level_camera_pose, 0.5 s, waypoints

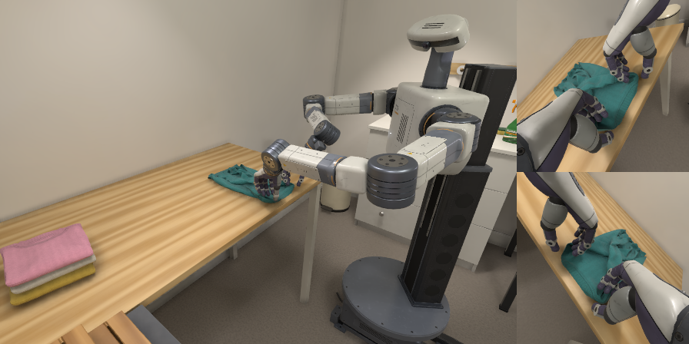R 135 497 976, -2 99 -10, -97 0 24, 26, tips 15 27 125, 21 67 125, 4 67 125, -13 68 122, -28 70 110. L 55 497 881, 9 100 3, 32 0 -95, 26, tips 15 -26 124, 21 -67 126, 4 -67 126, -12 -68 122, -28 -70 109. Base. Camera 1315, 0 42 91, 100 -1 0
R534624494498599490403500524026t500500500i500500500m500500500r500500500l500500500 L514624470509600503532500405026t500500500i500500500m500500500r500500500l500500500 B500500500

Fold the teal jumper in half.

R533629494498599490403500524026m500500501 L514629470509600503532500405026t500501501
